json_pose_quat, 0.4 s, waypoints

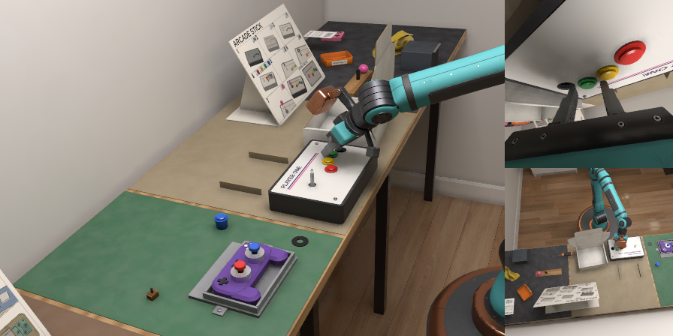R 528 215 927, 64 -6 -77, 9 100 0, 39. Base. Camera -313 1335 1680, 62 -61 -49, -73 -68 -8
{"arm": {"position": [0.528, 0.215, 0.927], "rotation": [0.342, 0.043, 0.939, -0.017], "gripper": 0.039}, "base": [0.000, 0.000, 0.000]}

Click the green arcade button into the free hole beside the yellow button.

{"arm": {"position": [0.531, 0.215, 0.933], "rotation": [0.337, 0.045, 0.940, -0.016]}}
